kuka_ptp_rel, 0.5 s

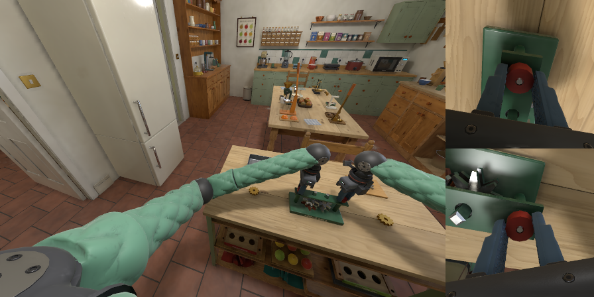R joints 65 61 -74 110 76 -88 -158, 714 -360 921, 0 0 -100, 43 -90 0, 28. L joints 53 4 -60 93 51 -113 157, 710 -184 921, 0 1 -100, 100 -6 0, 28. Torso joints 724. Base. Camera 148 21 1500, 77 25 -58, 31 -95 -1

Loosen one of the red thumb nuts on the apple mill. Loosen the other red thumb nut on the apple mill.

R: PTP_REL {A1 -0.02, A2 -0.04, A3 0.03, A4 0.00, A5 -0.01, A6 -0.04, A7 0.05}
R: GRIP(43.0)
L: PTP_REL {A1 -0.06, A2 0.08, A3 0.13, A4 0.03, A5 -0.01, A6 -0.09, A7 0.16}
L: GRIP(43.0)
